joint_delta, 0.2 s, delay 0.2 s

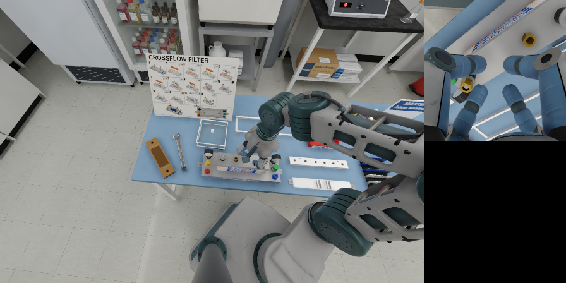R joints 5 -85 -1 127 0 54 32, 274 264 167, 0 0 -100, 67 74 0, 36, tips 0 -28 157, 27 0 157, 0 27 157, -27 0 157. Torso joints 592. Base. Head 43 62. Camera -14 207 744, 34 32 -89, 69 -73 0

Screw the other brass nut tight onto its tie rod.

R471492517482501500028501t500500500i500500500m500500500r500500500 B500500500
